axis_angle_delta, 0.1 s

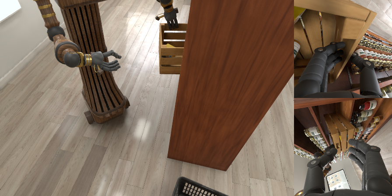R 522 -13 1047, 10 94 -33, -15 -31 -94, 29, tips 0 -24 145, 23 23 147, 0 22 147, -23 22 147. L 342 492 1025, -6 40 -92, -90 38 23, 4, tips 0 16 146, 23 -4 145, 0 -6 145, -23 -8 146. Camera 1369 -329 1715, -58 35 -74, 51 86 0

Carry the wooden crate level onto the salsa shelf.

right position: 0.1 0.0 -0.1; rotation: -0.22 0.97 0.07 0.1; gripper: 2.8; thumb: 0.0 -0.1 0.0; index: 0.0 0.0 0.0; middle: 0.0 0.0 0.0; ring: 0.0 0.0 0.0
left position: 1.8 2.8 -0.2; rotation: 0.80 -0.02 -0.60 5.0; gripper: 0.0; thumb: 0.0 -2.4 -1.3; index: 0.0 0.5 -0.2; middle: 0.0 0.7 -0.3; ring: 0.0 0.9 -0.4
